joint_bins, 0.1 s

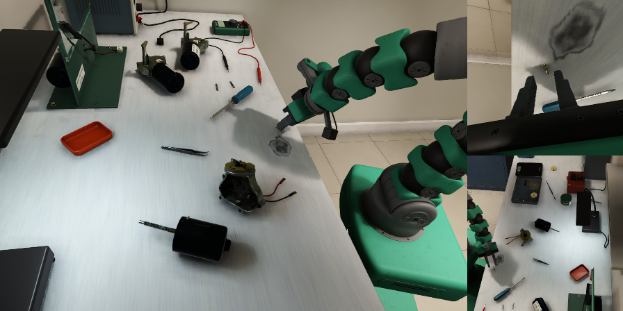R joints -2 -5 -13 35 8 12 39, 381 -86 831, 35 -35 -87, 71 71 0, 28. Torso joints 31. Camera 484 557 1317, 3 -71 -71, -98 -15 11

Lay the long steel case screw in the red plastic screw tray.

129 128 128 128 128 128 127 66 128
